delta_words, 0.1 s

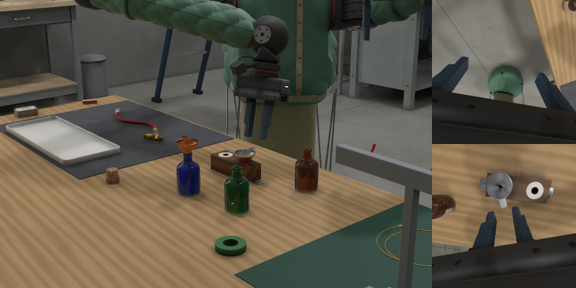R 79 409 1314, -14 97 -22, -84 0 54, 27. L 380 208 1357, 0 100 0, -100 0 5, 110. Camera 1349, -1 31 95, 100 2 0

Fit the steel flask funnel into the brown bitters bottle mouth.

R left 3 down 16 near 4 ccw 1 close 3 L right 0 tipaway 0
